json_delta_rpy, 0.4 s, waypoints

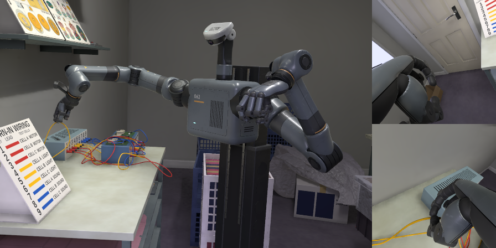R 532 -531 1019, 33 -3 -94, -26 -96 -7, 0, tips 18 38 108, 24 51 110, 6 45 63, -14 43 56. L 392 440 1146, 20 -2 -98, -97 11 -20, 10, tips 18 -28 107, 26 -65 109, 6 -44 75, -13 -40 67. Base. Camera 1235 1110 1307, -66 -74 -16, -75 66 4

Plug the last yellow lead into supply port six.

{"right": {"position": {"x": -47.6, "y": 50.0, "z": 21.2}, "rotation": {"roll": 0.4, "pitch": 0.3, "yaw": -10.1}, "thumb": {"thumb_x": 1.0, "thumb_y": 7.3, "thumb_z": -3.2}, "index": {"index_x": -1.0, "index_y": -6.6, "index_z": -4.8}, "middle": {"middle_x": 0.0, "middle_y": 0.0, "middle_z": -0.1}, "ring": {"ring_x": 0.1, "ring_y": 0.0, "ring_z": -0.1}}, "left": {"position": {"x": 0.1, "y": 0.2, "z": -0.1}, "thumb": {"thumb_x": -0.3, "thumb_y": -0.4, "thumb_z": -0.6}, "index": {"index_x": -0.1, "index_y": -0.6, "index_z": -0.5}, "middle": {"middle_x": 0.0, "middle_y": 0.0, "middle_z": -0.1}, "ring": {"ring_x": -0.4, "ring_y": -0.7, "ring_z": -0.5}}}
